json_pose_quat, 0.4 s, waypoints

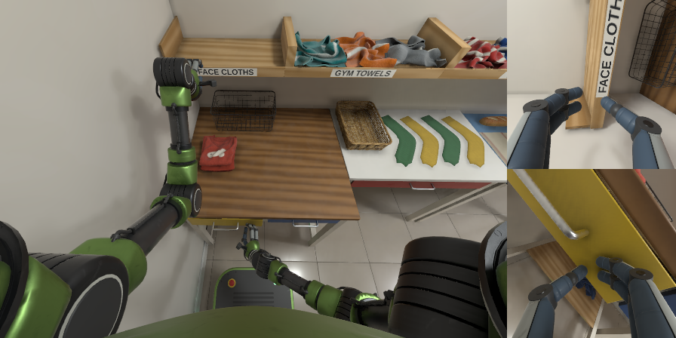R 372 29 670, 93 18 -32, 37 -55 75, 13, tips 0 -15 145, 12 15 147, -12 15 147. L 775 200 1239, 98 -2 -22, -22 0 -98, 26, tips 0 22 146, 12 -21 147, -12 -21 146. Base. Head 0 57. Camera 102 1 1640, 54 0 -84, 0 -100 0
{"right": {"position": [0.372, 0.029, 0.670], "rotation": [0.206, 0.690, 0.429, 0.546], "gripper": 0.013, "thumb": [0.000, -0.015, 0.145], "index": [0.012, 0.015, 0.147], "middle": [-0.012, 0.015, 0.147]}, "left": {"position": [0.775, 0.200, 1.239], "rotation": [0.436, -0.549, 0.556, -0.447], "gripper": 0.026, "thumb": [0.000, 0.022, 0.146], "index": [0.012, -0.021, 0.147], "middle": [-0.012, -0.021, 0.146]}, "base": [0.000, 0.000, 0.000], "head": [0.000, 0.999]}

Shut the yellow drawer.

{"right": {"position": [0.380, 0.030, 0.670], "rotation": [0.205, 0.691, 0.425, 0.548], "gripper": 0.025, "index": [0.012, 0.039, 0.152], "middle": [-0.012, 0.015, 0.148]}, "left": {"position": [0.776, 0.200, 1.238], "middle": [-0.012, -0.021, 0.147]}, "head": [0.000, 0.998]}
